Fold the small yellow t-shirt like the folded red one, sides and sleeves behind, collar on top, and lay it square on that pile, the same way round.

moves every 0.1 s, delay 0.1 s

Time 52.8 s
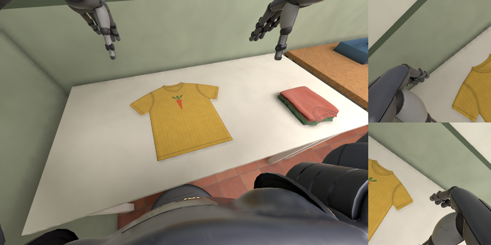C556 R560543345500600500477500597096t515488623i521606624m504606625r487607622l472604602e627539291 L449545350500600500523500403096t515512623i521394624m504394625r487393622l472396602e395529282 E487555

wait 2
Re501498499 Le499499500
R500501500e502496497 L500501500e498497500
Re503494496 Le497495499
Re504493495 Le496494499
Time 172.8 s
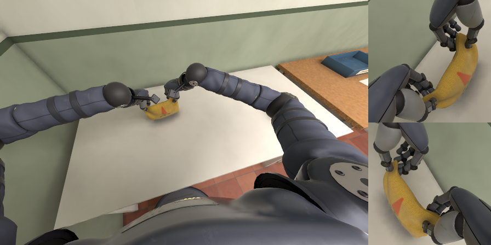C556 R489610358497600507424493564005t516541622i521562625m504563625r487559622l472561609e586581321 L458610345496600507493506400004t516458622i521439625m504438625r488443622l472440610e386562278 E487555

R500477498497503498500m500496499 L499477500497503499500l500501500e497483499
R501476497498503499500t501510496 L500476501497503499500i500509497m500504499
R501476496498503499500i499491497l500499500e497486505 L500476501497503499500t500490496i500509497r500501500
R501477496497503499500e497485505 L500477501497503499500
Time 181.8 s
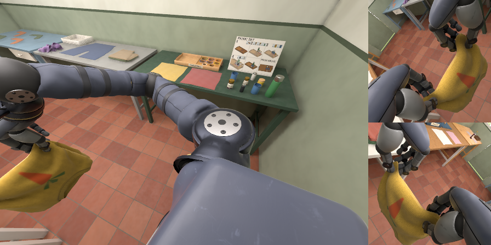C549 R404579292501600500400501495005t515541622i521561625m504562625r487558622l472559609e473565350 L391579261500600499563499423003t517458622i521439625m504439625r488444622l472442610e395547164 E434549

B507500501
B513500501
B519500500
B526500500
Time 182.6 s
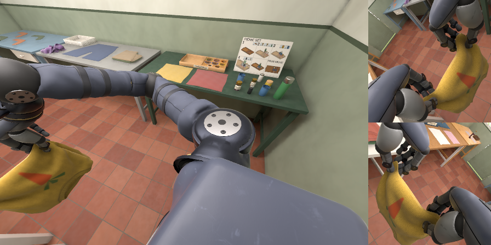C549 R404579292501600500400501495005t515541622i521561625m504562625r487558622l472559609e475566349 L391579261500600499563499423003t517458622i521439625m504439625r488444622l472442610e397547163 E434549

B552500500
B556500500
B560500500
B564500500
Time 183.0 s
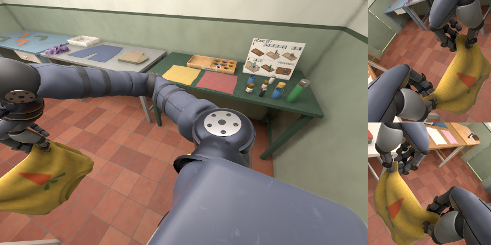C549 R404579292501600500400501495005t515541622i521561625m504562625r487558622l472559609e476565349 L391579261500600499563499423003t517458622i521439625m504439625r488444622l472442610e398547162 E434549

B566500500
B568500500
B570500501
B572500501
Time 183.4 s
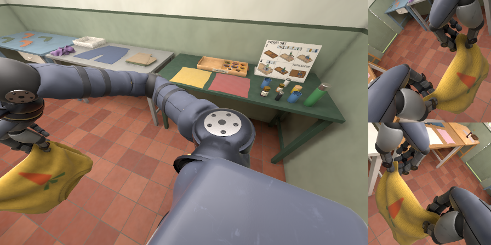C549 R404579292501600500400501495005t515541622i521561625m504562625r487558622l472559609e477565348 L391579261500600499563499423003t517458622i521439625m504439625r488444622l472442610e399547162 E434549

B572500500
B572500500
B571500500
B570500500
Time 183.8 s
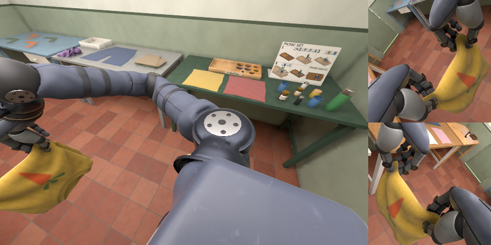C549 R404579292501600500400501495005t515541622i521561625m504562625r487558622l472559609e477565348 L391579261500600499563499423003t517458622i521439625m504439625r488444622l472442610e399547162 E434549

B569500500
B567500501
B564500501
B561500500
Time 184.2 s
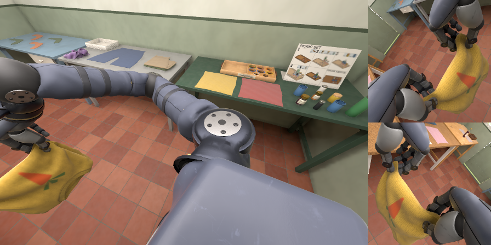C549 R404579291501600500400501495005t515541622i521561625m504562625r487558622l472559609e477565348 L391579261501600499563499423003t517458622i521439625m504439625r488444622l472442610e399547162 E434549

B557500500
B553500500
B548500500
B543500500
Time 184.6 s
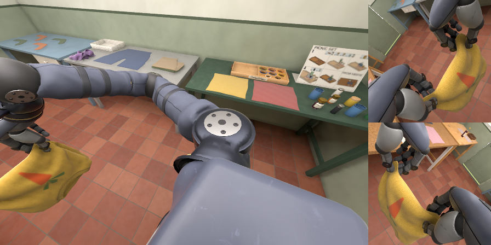C549 R404579291501600500400501495005t515541622i521561625m504562625r487558622l472559609e476565349 L391579261501600499563499423003t517458622i521439625m504439625r488444622l472442610e398547162 E434549

B538500500
B533500500
B527500500
B521500500
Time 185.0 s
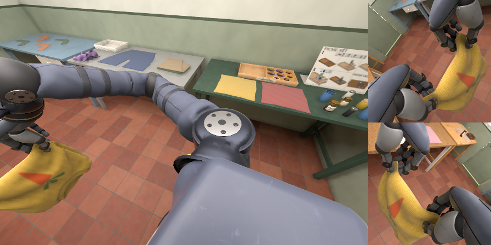C549 R404579291501600500400501495005t515541622i521561625m504562625r487558622l472559609e475565349 L391579261501600499563499423003t517458622i521439625m504439625r488444622l472442610e397547163 E434549

B514500500
B508500500
B503500501
B500500505
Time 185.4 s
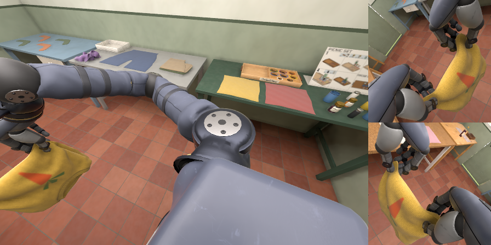C549 R404579291501600500400501495005t515541622i521561625m504562625r487558622l472559609e474565350 L391579261501600499563499423003t517458622i521439625m504439625r488444622l472442610e396547163 E434549

B499500512
B500500519
B500500526
R499500499 L499500499 B500500532
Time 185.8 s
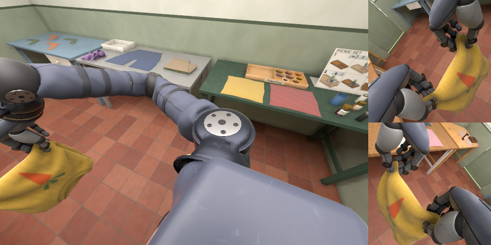C549 R404579291501600500400501495005t515541622i521561625m504562625r487558622l472559609e475565350 L391579261500600499563499423003t517458622i521439625m504439625r488444622l472442610e395547165 E434549

B500500538
B500500544
R500500499 L500500499 B500500550
B500500556
